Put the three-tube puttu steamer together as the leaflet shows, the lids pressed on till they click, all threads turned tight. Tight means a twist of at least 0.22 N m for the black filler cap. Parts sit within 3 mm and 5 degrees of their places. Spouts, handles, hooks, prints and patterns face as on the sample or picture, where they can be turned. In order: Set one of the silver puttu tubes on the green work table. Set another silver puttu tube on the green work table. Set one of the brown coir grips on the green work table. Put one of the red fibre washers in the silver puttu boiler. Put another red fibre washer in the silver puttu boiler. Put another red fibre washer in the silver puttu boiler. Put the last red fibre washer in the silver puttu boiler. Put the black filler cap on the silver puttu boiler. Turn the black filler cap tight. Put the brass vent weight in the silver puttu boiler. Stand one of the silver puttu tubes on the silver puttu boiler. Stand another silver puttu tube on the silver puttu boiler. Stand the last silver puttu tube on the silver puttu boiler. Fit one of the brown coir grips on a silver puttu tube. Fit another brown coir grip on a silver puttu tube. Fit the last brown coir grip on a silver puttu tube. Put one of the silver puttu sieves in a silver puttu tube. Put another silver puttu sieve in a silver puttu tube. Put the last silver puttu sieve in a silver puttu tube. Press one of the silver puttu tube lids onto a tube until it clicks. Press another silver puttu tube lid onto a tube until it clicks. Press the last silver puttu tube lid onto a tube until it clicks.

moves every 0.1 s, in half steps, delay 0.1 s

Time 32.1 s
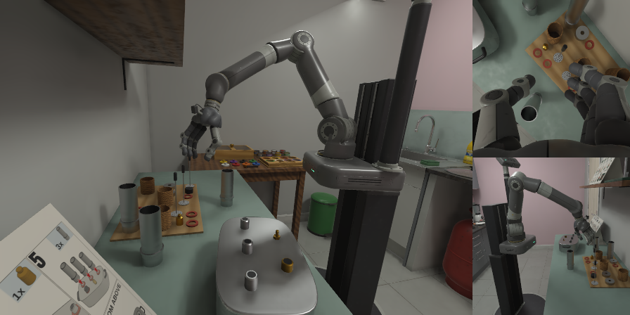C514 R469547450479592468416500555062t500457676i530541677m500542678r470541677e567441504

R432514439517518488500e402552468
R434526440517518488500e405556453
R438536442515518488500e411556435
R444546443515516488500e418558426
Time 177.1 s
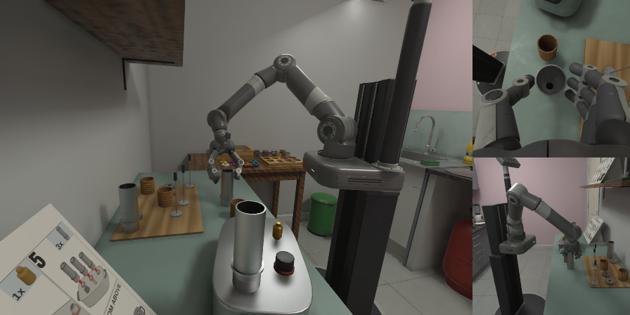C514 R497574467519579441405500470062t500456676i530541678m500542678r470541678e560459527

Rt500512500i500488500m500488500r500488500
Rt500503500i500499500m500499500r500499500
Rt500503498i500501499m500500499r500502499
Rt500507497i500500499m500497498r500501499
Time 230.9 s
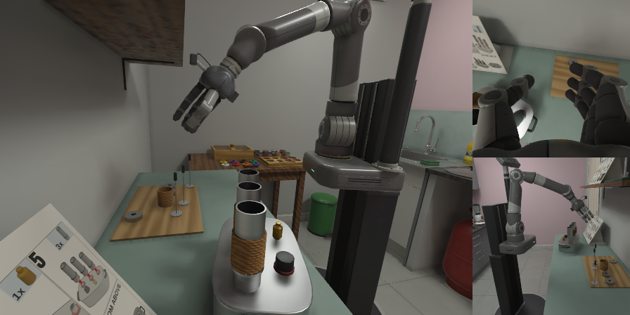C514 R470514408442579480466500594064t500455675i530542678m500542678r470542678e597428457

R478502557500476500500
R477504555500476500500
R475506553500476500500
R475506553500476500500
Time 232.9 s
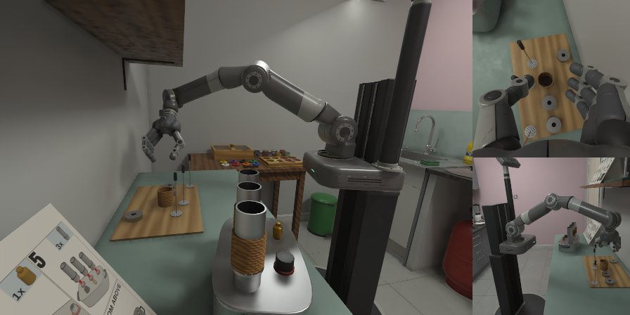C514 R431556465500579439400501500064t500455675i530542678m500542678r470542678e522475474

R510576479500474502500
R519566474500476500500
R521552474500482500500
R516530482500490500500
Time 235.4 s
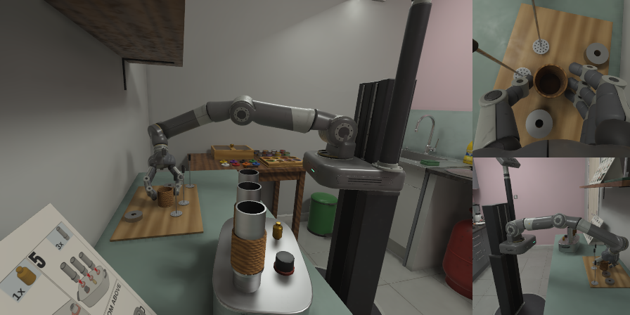C514 R435591458524579443407500462060t500457675i530540678m500540678r470540678e511507478

Rt500514498i500493499m500493499r500493499
Rt500523494i500488497m500488497r500488497
R500494500m500487498
R500482500t500516496i500493499r500492499e501492492
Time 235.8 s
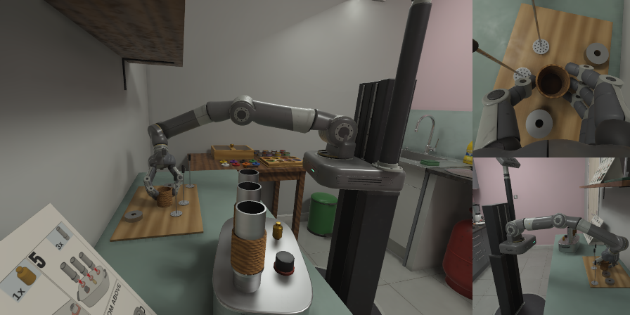C514 R435591458524579443407500462055t500463675i530533677m500541678r470533677e511507478

R500468500t500510498i500497500m500488499r500496500
R500454500t500506500i500499501m500490499r500499501
R500446502t500504500i500500501m500491499r500500501
R502446500t500503500i500501500m500492499r500501500
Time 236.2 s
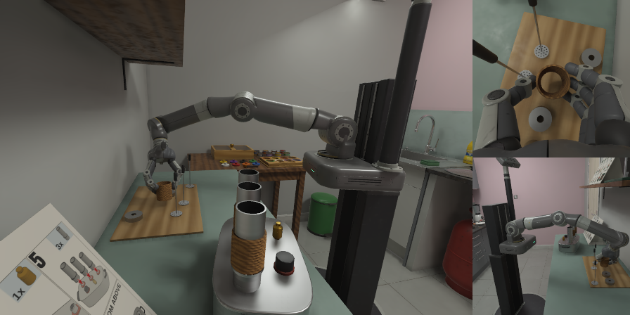C514 R435583459523579443407500462056t500462675i530533677m500541678r470533678e512504477

R502460498t500502500m500493499r500501500
R500482500t500502500i500502500r500502500
Rt500501499m500494499r500502500
R500500500r500501500
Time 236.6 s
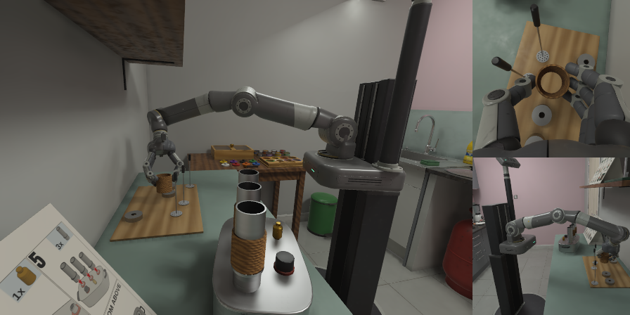C514 R435576459523579443407500462057t500461676i530534678m500541678r470534678e513499477

hold
R498488504t500501500
R495470513
R493450515498504500500
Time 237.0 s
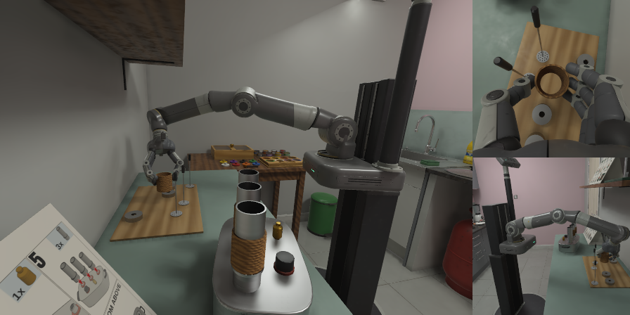C514 R435574459524579443407500462057t500459676i530535678m500540678r470535678e513499477

R495432515498506500500m500496500r500501500
R503424508500506500500
R508424495500506500500
R516428480500506500500
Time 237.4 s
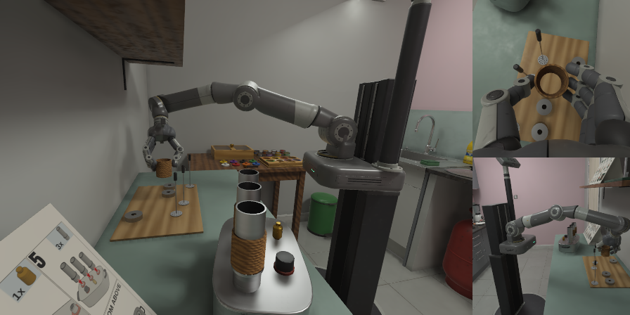C514 R434559461521579442406500466057t500459676i530535678m500539679r470535678e515493479

R527432467500506500500e529424465
R535436452498508498500e540418454
R544442437498510498500e549414449
R549452431500510500500
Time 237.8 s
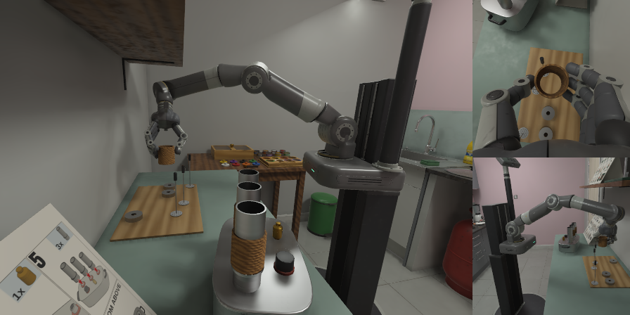C514 R440544453517578440404500472057t500459676i530535678m500539679r470535678e522476472

R555458424500508500500
R556464420500508498500
R556472420500510498500
R558476420500510500500
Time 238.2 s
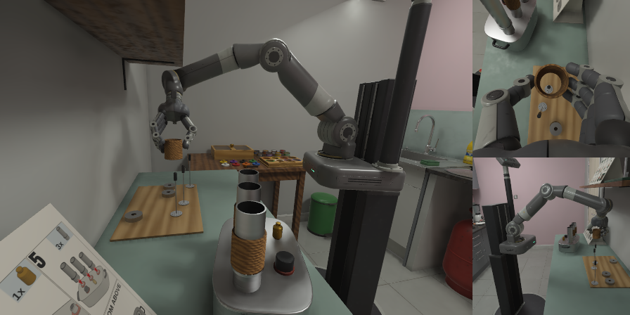C514 R452536435513578438402500480057t500459676i530535678m500539679r470536678e536458461

R562478419500510500500e572446459
R565482423498510500500
R567484423498510500500
R571486429500510498500
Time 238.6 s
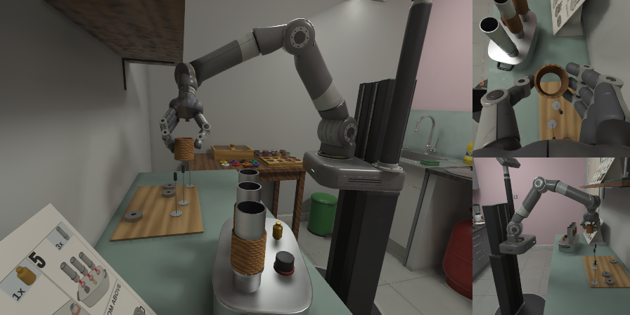C514 R466531418507577437401499488057t500459676i530535678m500539679r470536678e552446452

R576486434500510498500
R583484441500510500500
R588482453500508500500
R592480459498508500500
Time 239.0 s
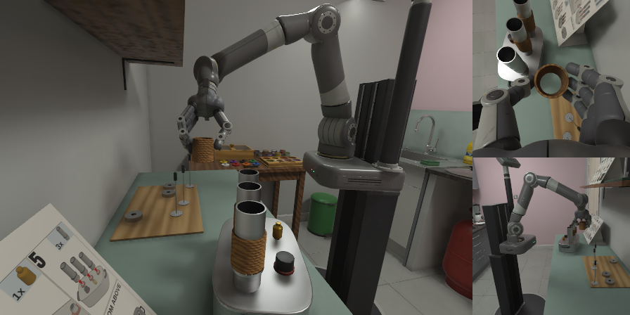C514 R484528403502577436400499496057t500459676i530535678m500539679r470536678e570436452

R593480461498508500500
R589484461500506500500
R578492458500506498500
R566498457500504498500
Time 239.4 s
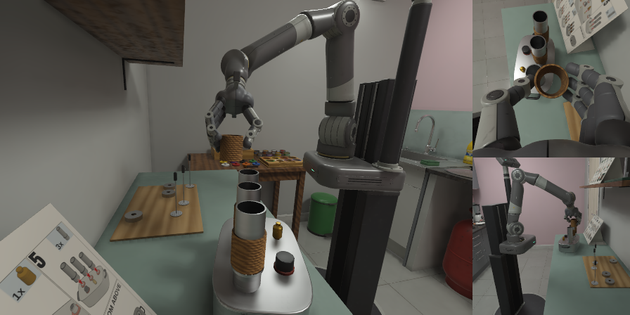C514 R504524394497576435400499503057t500459676i530535678m500539679r470536678e589428461

R553502463
R536502474
hold
R502500498
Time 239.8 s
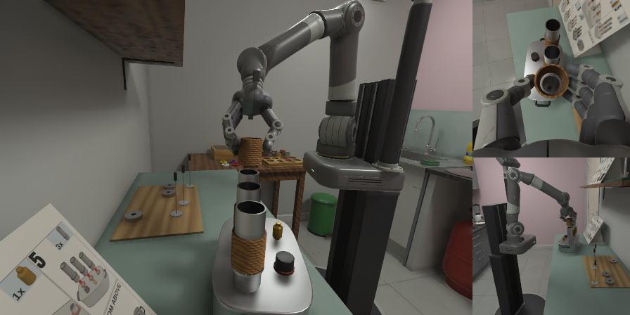C514 R514525387497576435400499504057t500459676i530535678m500539679r470536678e597427467

hold
hold
R499510506492500501500
R497518512486500501500
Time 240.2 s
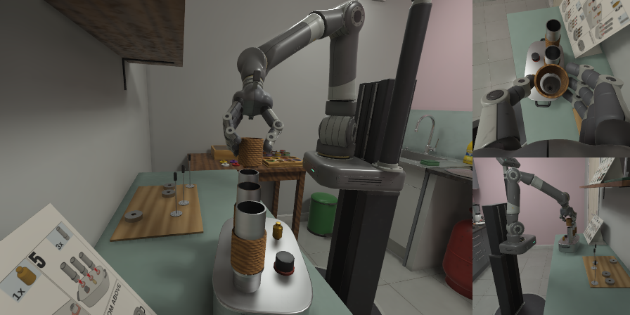C514 R514525387497576435400499504057t500459676i530535678m500539679r470536678e597427467

R497520510488500501500
R498516504494500501500
R500512500
R500508500
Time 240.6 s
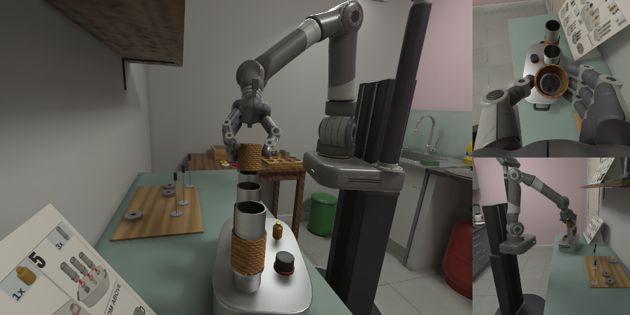C514 R513529389496571430400499504057t500459676i530535678m500539679r470536678e595427465

R500506500
R500504496
hold
R501500494504500500500
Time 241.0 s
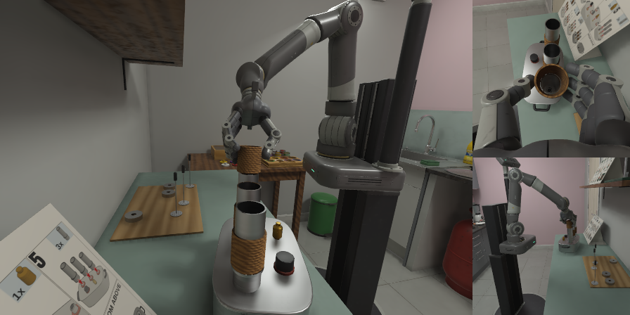C514 R513530388496571430400499504057t500459676i530535678m500539679r470536678e594427465

R501500492512500499500
R499502490518500498500
R499506492518500500500
R499506494516500500500
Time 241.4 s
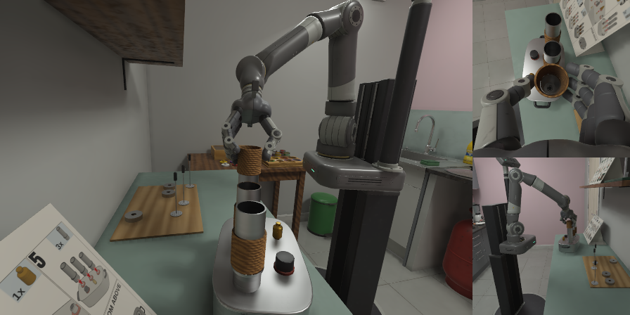C514 R513531386497577437400499504057t500459676i530535678m500539679r470536678e594427464

R500504498510500499500
hold
hold
hold
R502502500t500511498i500496499m500491498r500495499
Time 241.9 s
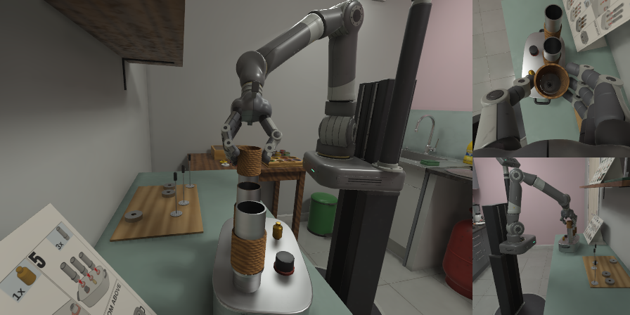C514 R513532386497581442400499504057t500459676i530535678m500539679r470536678e594428463

R502504500t500525494i500489498m500484497r500488498
R504510500t500538486i500482495m500476494r500481495
R502518500t500539485i500482495m500473493r500482495
R502530500t500536487i500484496m500472493r500484496
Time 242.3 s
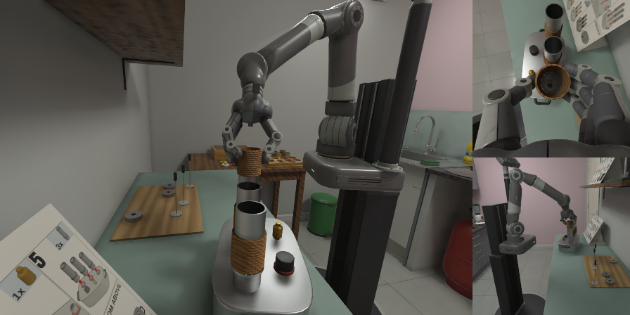C514 R514533386497581441400499504054t500463675i530531677m500540678r470531677e594428463

R502542498t500532489i500487497m500473493r500485496
R502556498t500529490i500488497m500475494r500487497
R500564498t500528491i500489497r500488497
R500566498t500527492i500490498m500476495e474512462
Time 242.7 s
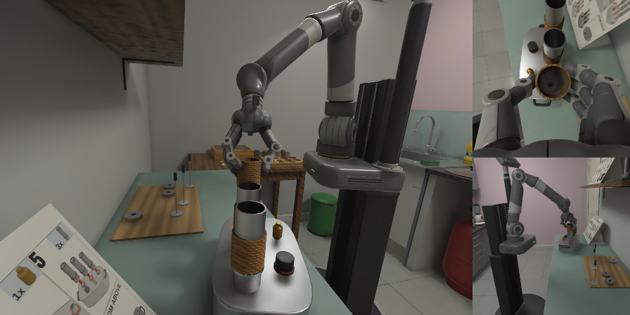C514 R514541386497581441400499504053t500463675i530530677m500540678r470531677e591428459

R502562500t500526493e476512462
R502556498m500477495r500489498
R500550500t500525493
R500542500t500525493i500491497r500490498
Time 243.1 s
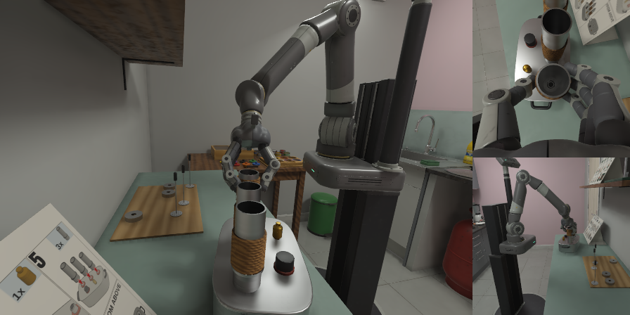C514 R514552386497581441400499504054t500463675i530531678m500540678r470531677e586431453

R502534500t500524493m500478495
R502530498
R500528498i500492498r500491498
R500528498
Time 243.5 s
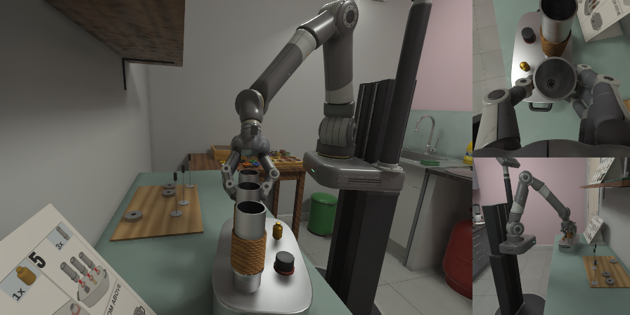C514 R514558386497581442400499504054t500463675i530530677m500540678r470531677e583432449

R502526498
Rt500525493i500491498m500482497r500490498
R500522498
hold
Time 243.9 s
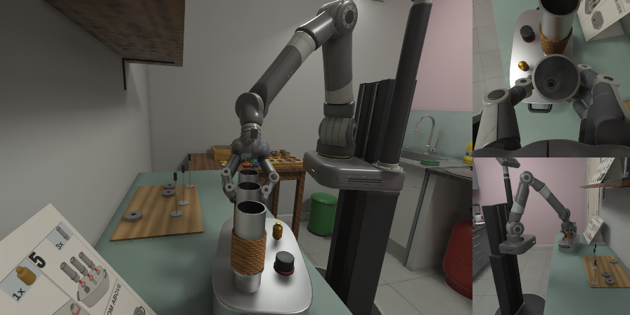C514 R514560386497581441400499504054t500463675i530531677m500540678r470531677e581433448

hold
R500520500
R500524500
hold
hold
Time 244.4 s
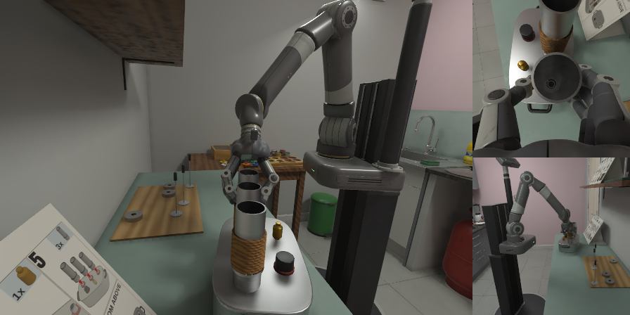C514 R514561386497581441400499504054t500463675i530531678m500540678r470531677e581433447

hold
R500520498
R500524498
hold
hold
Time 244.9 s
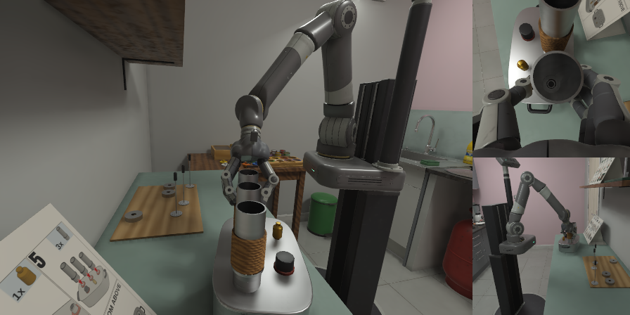C514 R514562386497581441400499504054t500463675i530531678m500540678r470531677e580433447

hold
R500520500
R500524500
hold
